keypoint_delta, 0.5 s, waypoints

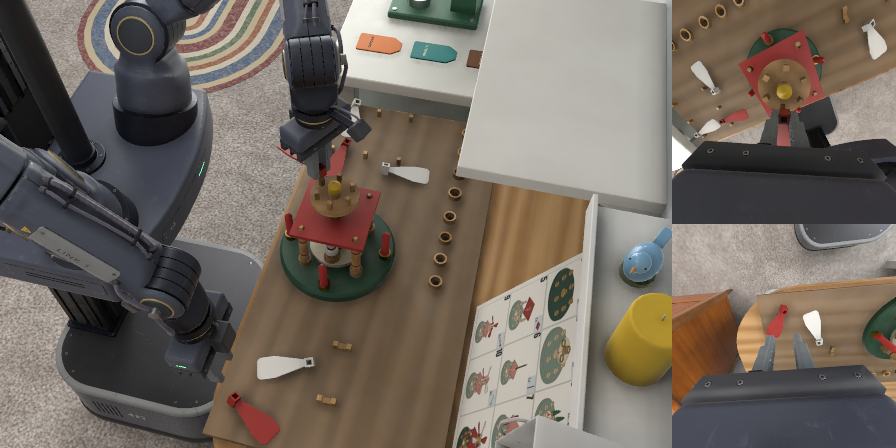R -196 949 439, 13 99 -3, 26 0 97, 26. L -52 879 757, 0 100 0, -71 0 -70, 14. Base. Camera 1106, -2 81 59, 100 3 0

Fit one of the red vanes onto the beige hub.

R500500500 L500505503506499502499499495 B500500500
